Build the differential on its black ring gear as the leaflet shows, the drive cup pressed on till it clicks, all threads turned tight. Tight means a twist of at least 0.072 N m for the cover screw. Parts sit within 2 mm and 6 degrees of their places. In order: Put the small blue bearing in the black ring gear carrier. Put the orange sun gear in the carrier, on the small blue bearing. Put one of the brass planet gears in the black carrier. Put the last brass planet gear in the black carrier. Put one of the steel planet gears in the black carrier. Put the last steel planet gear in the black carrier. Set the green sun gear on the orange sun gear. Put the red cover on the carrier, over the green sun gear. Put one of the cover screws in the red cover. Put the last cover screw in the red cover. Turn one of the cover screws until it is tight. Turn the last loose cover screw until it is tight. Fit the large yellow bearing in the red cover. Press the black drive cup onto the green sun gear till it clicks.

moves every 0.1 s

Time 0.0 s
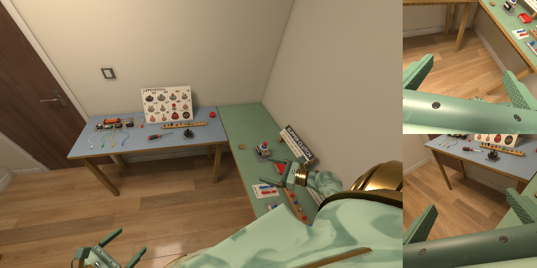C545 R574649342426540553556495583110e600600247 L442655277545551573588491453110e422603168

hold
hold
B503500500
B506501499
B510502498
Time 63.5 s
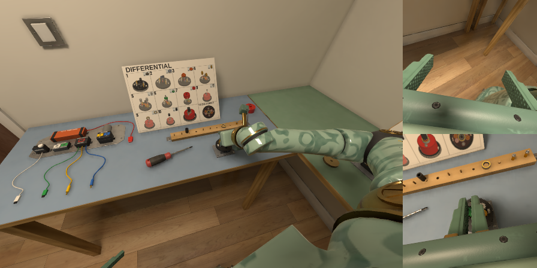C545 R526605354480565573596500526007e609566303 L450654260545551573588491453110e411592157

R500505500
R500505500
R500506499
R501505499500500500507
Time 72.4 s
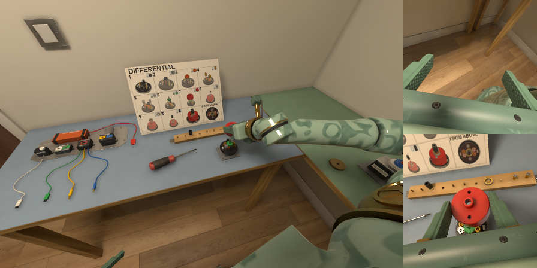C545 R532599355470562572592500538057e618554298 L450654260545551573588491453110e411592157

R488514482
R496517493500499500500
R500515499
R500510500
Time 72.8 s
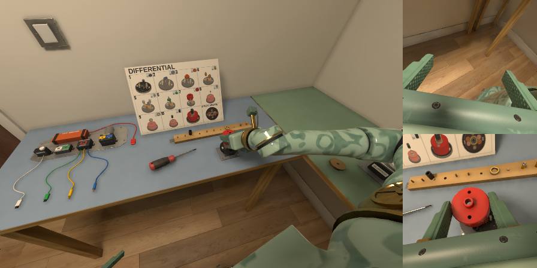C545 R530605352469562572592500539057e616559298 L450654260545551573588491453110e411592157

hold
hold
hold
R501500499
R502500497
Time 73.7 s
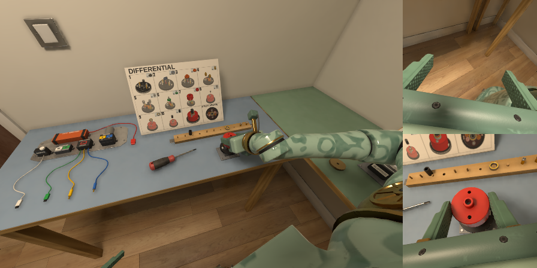C545 R530607350469562572592500539057e617559297 L450654260545551573588491453110e411592157

R500506500
R501505500
R501505500
R500505500
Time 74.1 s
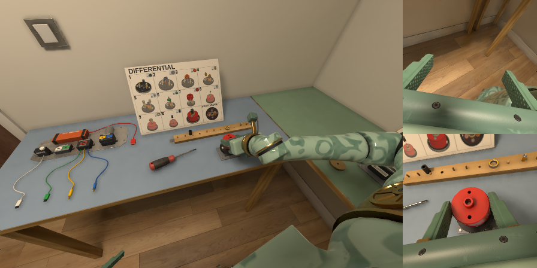C545 R531609351469562572592500539057e617560297 L450654260545551573588491453110e411592157

R500506499
R500505499
R500505500
R500505500
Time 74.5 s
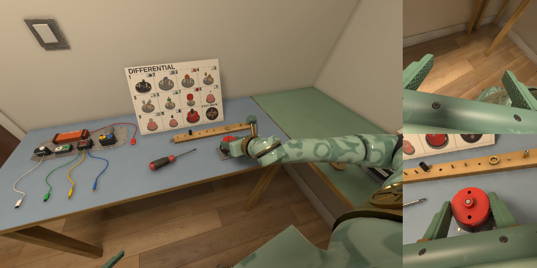C545 R531612351469562572592500539057e617561297 L450654260545551573588491453110e411592157

R500506500
R500505500500500500510
R500503499500500500509
R500501499
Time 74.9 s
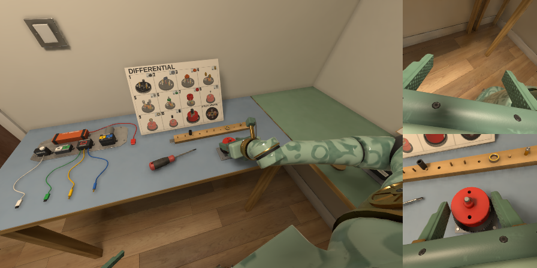C545 R531614350469562572592500539066e616562297 L450654260545551573588491453110e411592157

hold
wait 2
R500495500
R501490500499501500500
R502484503494504499500
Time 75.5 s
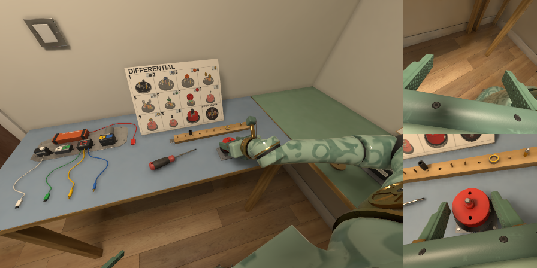C545 R531612350470563572592501539066e616561297 L450654260545551573588491453110e411592157

R503480506489508499500
R507477513486509499500
R511476521485510499460
R515480528484510499460
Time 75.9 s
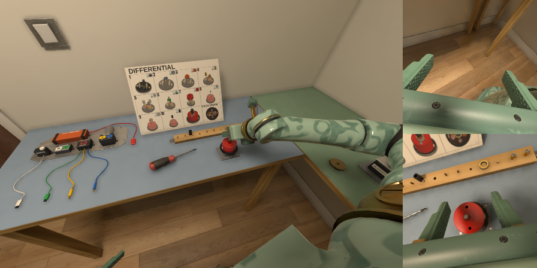C545 R534603356479575563596505526052e614558301 L450654260545551573588491453110e411592157

R516486531483510499465
R518492532484511499500
R518496533484511499500
R519501533484511498500
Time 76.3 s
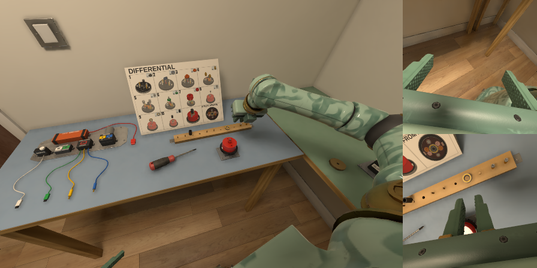C545 R540599368488587548599508511017e608557307 L450654260545551573588491453110e411592157

R518505533484510498500
R518510532484510499500
R517515530484511499500
R514520524485511499500
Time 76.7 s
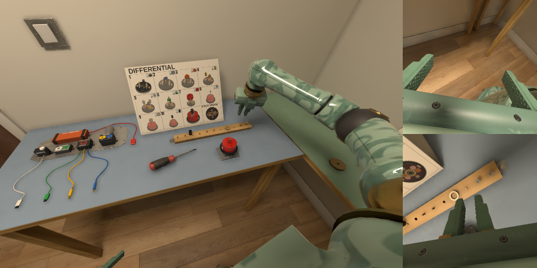C545 R549602384496597523599506492017e597559316 L450654260545551573588491453110e411592157

R510522517486510498500
R506519509486510498500
R503515504487509498500
R501508501492506499500
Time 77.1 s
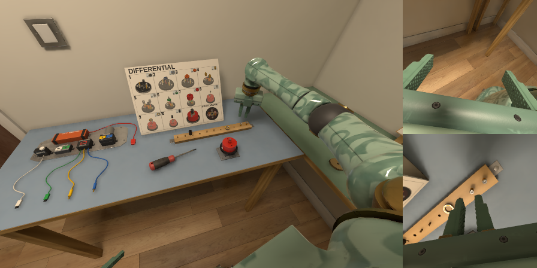C545 R551609389499600505598502478017e583560322 L450654260545551573588491453110e411592157

hold
R501500499500501499500
hold
hold
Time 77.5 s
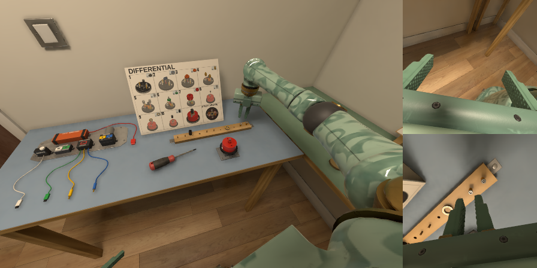C545 R552611389500600500597500475017e581560323 L450654260545551573588491453110e411592157

R501508499
R502516498
R501519498
R500518499
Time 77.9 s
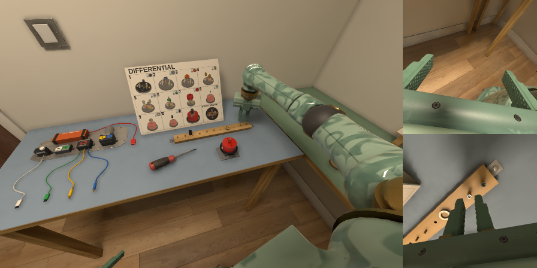C545 R552616388500600500597500474017e581562322 L450654260545551573588491453110e411592157

R500515499
R500510500
R500505500
R500503500
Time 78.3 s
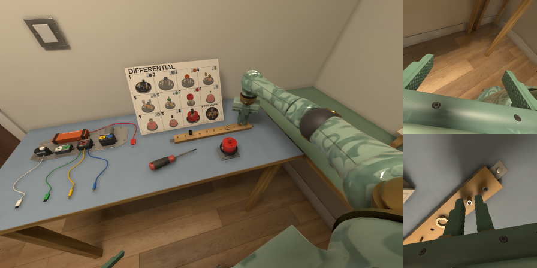C545 R552621388500600500597500475017e580564322 L450654260545551573588491453110e411592157

hold
hold
R500499499500500500491
hold
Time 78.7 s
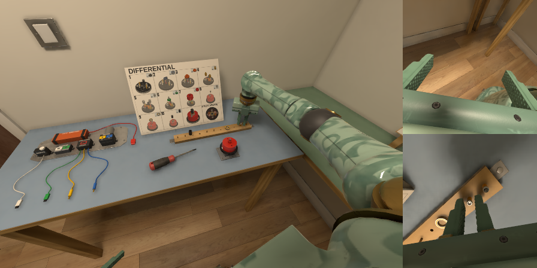C545 R552622388500600500597500475017e580564322 L450654260545551573588491453110e411592157

hold
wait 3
R501495500
R501491500
R500486500
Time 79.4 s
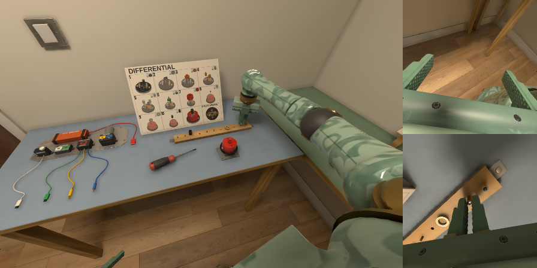C545 R552620388500600500597500475008e581563322 L450654260545551573588491453110e411592157

R499482498500499500500
R494476490500495500500
R488474480500492500500
R481477470500488500500
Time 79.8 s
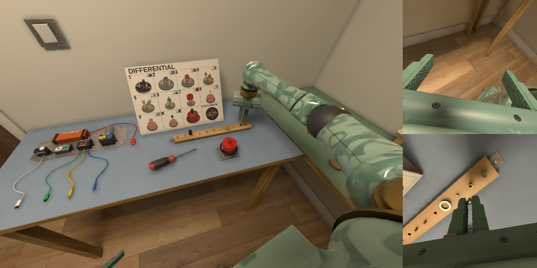C545 R550611384500600501598500481008e585561321 L450654260545551573588491453110e411592157

R476482462500485500500
R473487457500483500500
R473492455499482500500
R473496456499482500500
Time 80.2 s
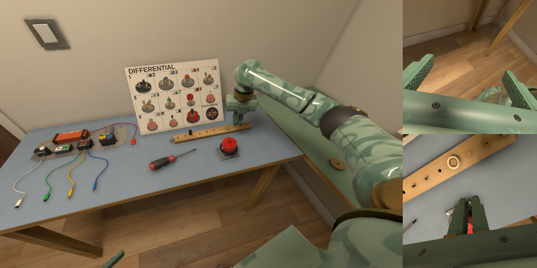C545 R539605368500600501600499504008e591560318 L450654260545551573588491453110e411592157

R475499460499483500500
R481504470499486500500
R488507481499489501500
R494506491499494501500
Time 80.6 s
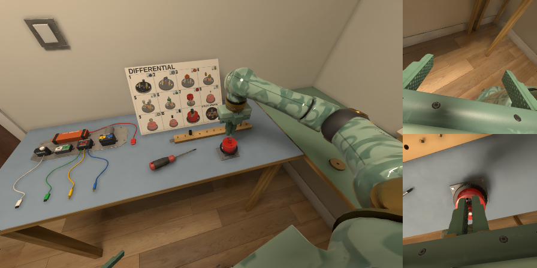C545 R531606355500600501597499525008e592562318 L450654260545551573588491453110e411592157

hold
R499500499499500500500
hold
hold
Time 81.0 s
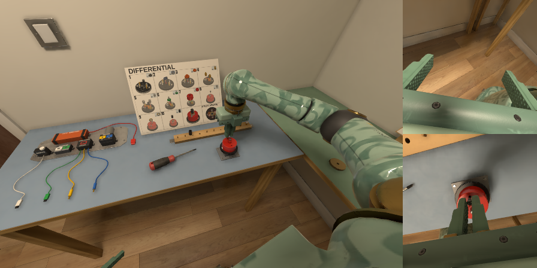C545 R530607354500600500596500527008e592562318 L450654260545551573588491453110e411592157

hold
R500501499
R500503499
R500504499
R500505500
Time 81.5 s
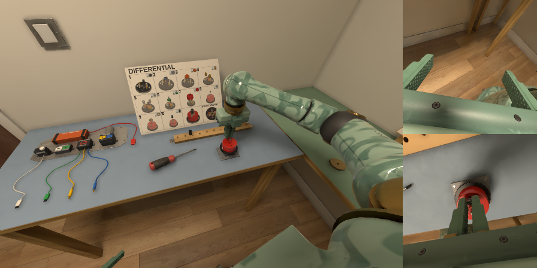C545 R530608354500600500596500526008e592563317 L450654260545551573588491453110e411592157

R500505500
R500505500
R500505499
hold
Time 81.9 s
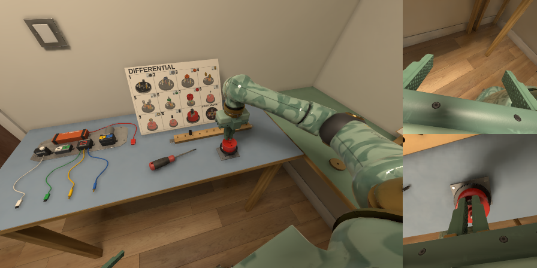C545 R530610354500600500596500526008e592564317 L450654260545551573588491453110e411592157

R500501500500500500497
R500499500500500500507
hold
hold
hold
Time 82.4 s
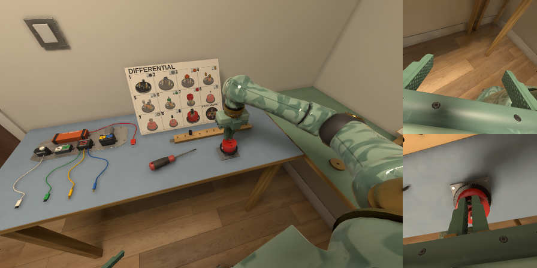C545 R530611354500600500596500526008e592564317 L450654260545551573588491453110e411592157

hold
R500499500501500500510
R500499500501500500505
R500500499500500500500
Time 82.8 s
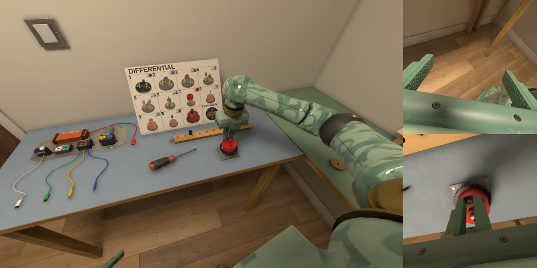C545 R530611354500600500596500526013e592564317 L450654260545551573588491453110e411592157

hold
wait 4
R500495500
R502491502
R510489512500504500500
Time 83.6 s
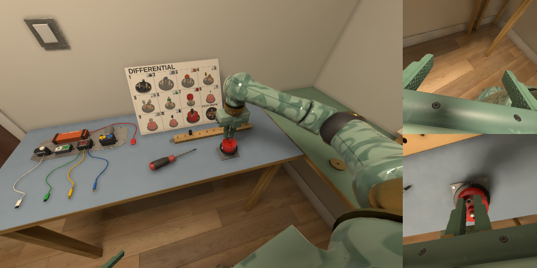C545 R531608355500600500597500526013e592563317 L450654260545551573588491453110e411592157

R519489523500509500504
R527493533500512500500
R533499540500515500500
R535503543500517500500
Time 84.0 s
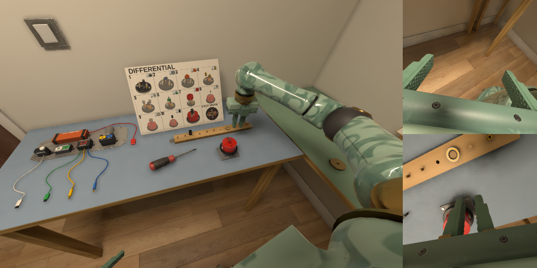C545 R543607369500600500600500507017e593560318 L450654260545551573588491453110e411592157

R534504543500518500500
R533506541501517500500
R531508538501516500500
R524509528501514499500
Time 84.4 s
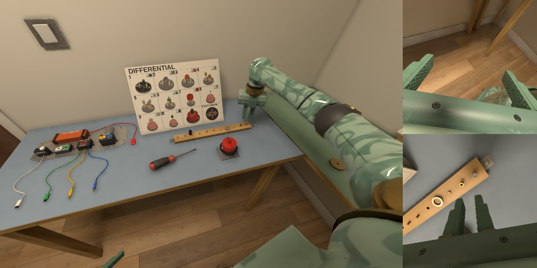C545 R555609384499600499599501485017e588560320 L450654260545551573588491453110e411592157

R516508518501511499500
R508505509501506499500
hold
hold
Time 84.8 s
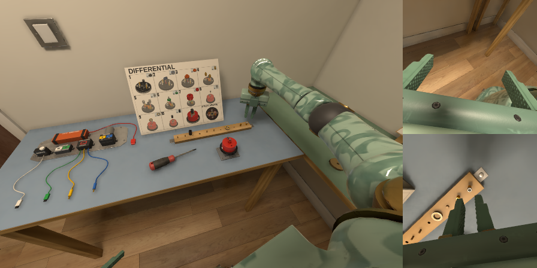C545 R559611389501600500597499475017e585560322 L450654260545551573588491453110e411592157

hold
R500507499
R501514498
R501519499500500501500
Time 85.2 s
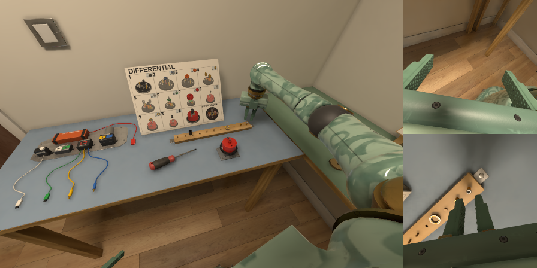C545 R559615389501600500597499475017e585561321 L450654260545551573588491453110e411592157

R500518500
R499515499
R500510499
R500505500
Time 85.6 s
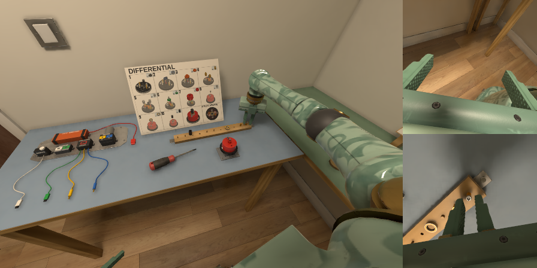C545 R559621389500600500597500475017e584563321 L450654260545551573588491453110e411592157

R500503500
hold
hold
R500499500500501500490
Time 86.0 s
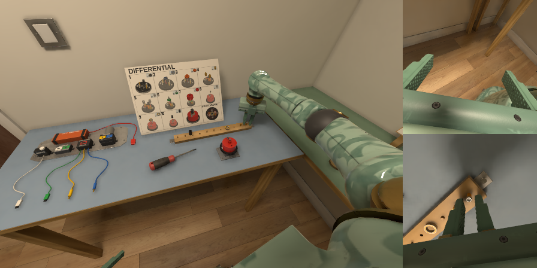C545 R559622389500600500597500475017e584564321 L450654260545551573588491453110e411592157

hold
hold
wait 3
R501496499
R501491499
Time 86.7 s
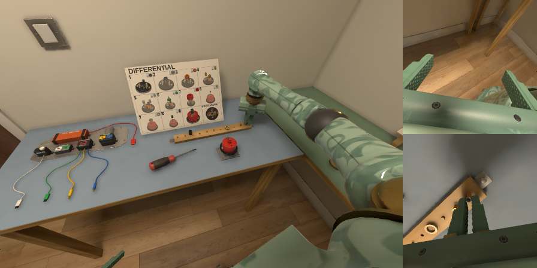C545 R559621389500600500597500474008e584564321 L450654260545551573588491453110e411592157

R500486500
R499481498500499500500
R497476488500497500500
R494474476500495500500
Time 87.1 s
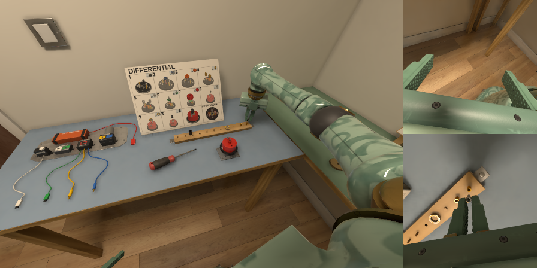C545 R559613387500600500597500476008e587561320 L450654260545551573588491453110e411592157

R490478463500492500500
R486483454500488500500
R483488449499485500500
R481491449499484500500
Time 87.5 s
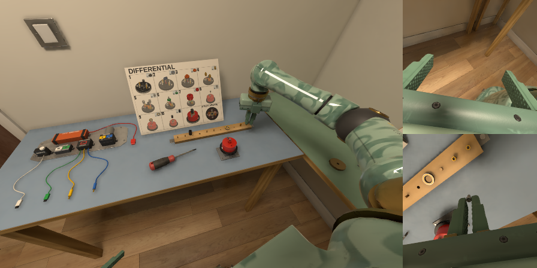C545 R553606370500600501600500492008e600558314 L450654260545551573588491453110e411592157

R478495450499483500500
R474498451499483500500
R470501456499484500500
R468504463499486500500
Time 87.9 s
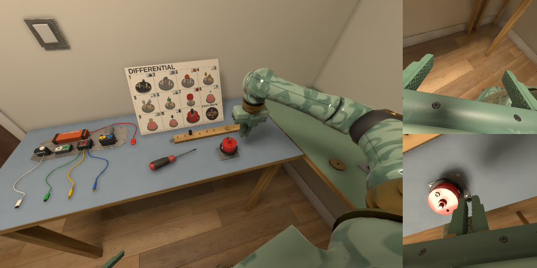C545 R544605352500600501599500513008e604558311 L450654260545551573588491453110e411592157

R471505476499490500500
R478505488499493500500
R487503495
hold
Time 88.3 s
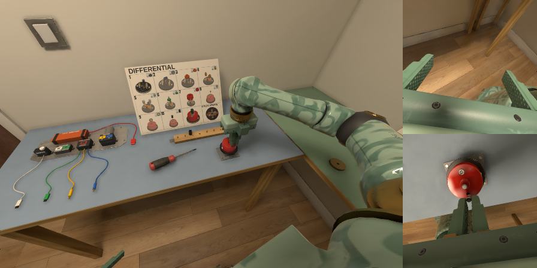C545 R533607343500600501596499527008e599561314 L450654260545551573588491453110e411592157

R500500500
hold
hold
R500501500
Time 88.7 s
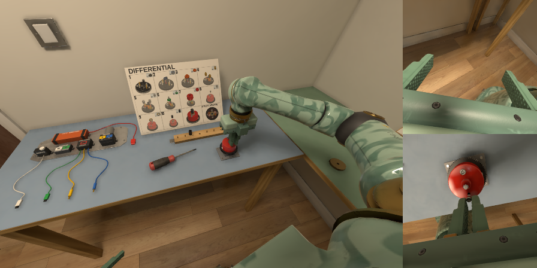C545 R533607343500600500596500527008e598561314 L450654260545551573588491453110e411592157

R500503500
R500505499
R500505499
R500505500
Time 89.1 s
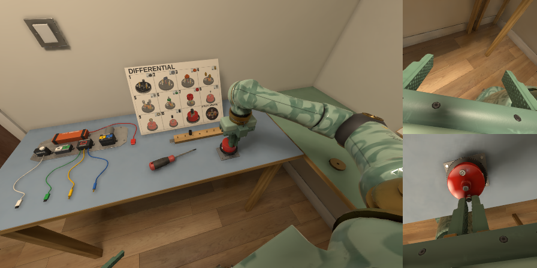C545 R533609343500600500596500527008e598562314 L450654260545551573588491453110e411592157

R500505500
R500505500
R500500500
hold
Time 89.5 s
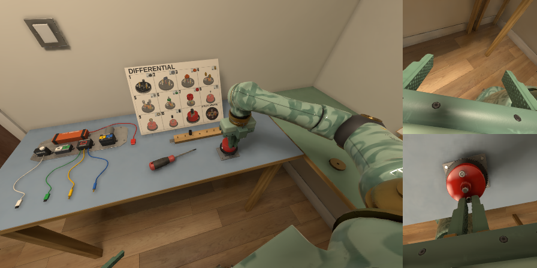C545 R533610343500600500596500526008e598563313 L450654260545551573588491453110e411592157

hold
R500498499
hold
hold
hold
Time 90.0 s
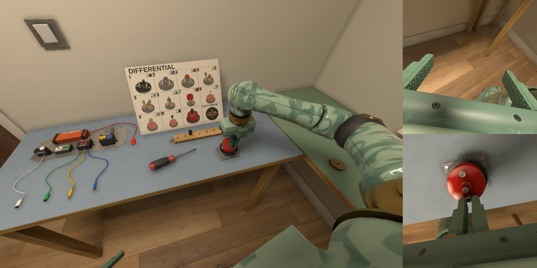C545 R533610343500600500596500527008e598562313 L450654260545551573588491453110e411592157

hold
hold
R500500499500500500505
hold
hold
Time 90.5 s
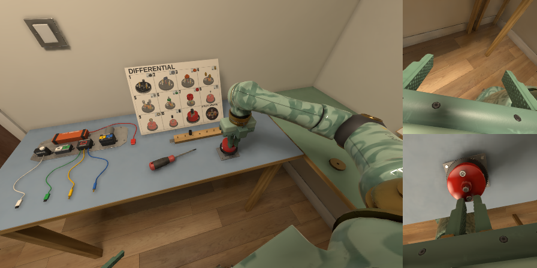C545 R533610343500600500596500527013e598562313 L450654260545551573588491453110e411592157

hold
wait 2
R502501500500475500500
R503503500500451500500
R503502501500440500500
